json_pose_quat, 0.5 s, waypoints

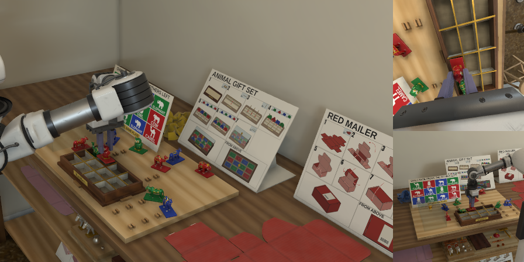R 656 186 99, 0 0 -100, -100 0 0, 23. Base. Camera -77 -1132 913, 58 68 -44, 78 -62 5
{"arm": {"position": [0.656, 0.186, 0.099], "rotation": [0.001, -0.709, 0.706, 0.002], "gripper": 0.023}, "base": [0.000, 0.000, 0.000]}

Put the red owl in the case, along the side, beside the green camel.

{"arm": {"position": [0.656, 0.188, 0.083], "rotation": [0.002, -0.710, 0.705, 0.002], "gripper": 0.000}}
